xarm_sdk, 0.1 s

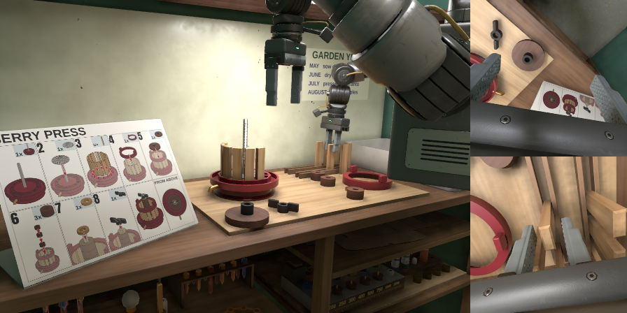R 463 -532 916, 4 7 -100, 87 -49 0, 32. L 363 134 1132, 0 0 -100, 0 100 0, 110. Base. Camera 14 876 1169, 53 -83 -20, -84 -54 2
right.set_servo_cartesian([462.8, -532.2, 916.3, 179.8, -4.8, 60.4])
right.set_gripper_position(248)
left.set_servo_cartesian([362.7, 134.0, 1132.0, -180.0, 0.0, -179.9])
left.set_gripper_position(850)
base.move(0.0, 0.0, 0.0)

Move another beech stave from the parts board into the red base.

right.set_servo_cartesian([462.7, -532.1, 916.5, 179.8, -4.8, 60.4])
right.set_gripper_position(1)
left.set_servo_cartesian([362.7, 134.2, 1132.0, -180.0, 0.0, -179.9])
